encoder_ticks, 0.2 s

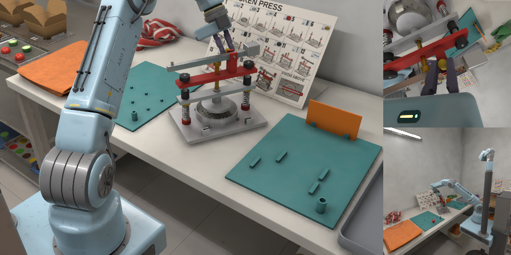R joints -25 47 -21 64 -46 97 108, 662 63 1070, -5 -53 -84, 84 -48 25, 16. Torso joints 533. Base. Camera -245 -541 1580, 62 52 -59, 63 -78 -2
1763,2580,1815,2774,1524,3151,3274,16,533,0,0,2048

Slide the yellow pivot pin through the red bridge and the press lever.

1764,2571,1814,2791,1526,3138,3280,0,533,0,0,2048
